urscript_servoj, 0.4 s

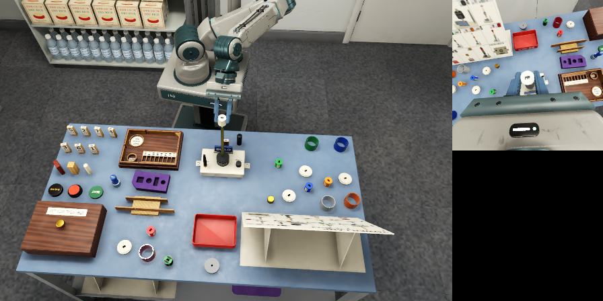R joints 67 -65 62 130 74 61 -35, 425 223 301, 61 6 -79, 10 -99 1, 26. Torso joints 469. Base. Camera 1119 402 1234, -52 -12 -84, -23 97 0
servoj([1.1678, -1.1375, 1.0864, 2.2658, 1.2903, 1.0596, -0.6095])
rq_move(194)
set_torso([0.469])
set_base([0.000, 0.000, 0.0000])

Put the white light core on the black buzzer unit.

servoj([1.1710, -1.1714, 1.1746, 2.3350, 1.3993, 1.0049, -0.6623])
rq_move(255)
set_base([0.000, 0.000, 0.0004])
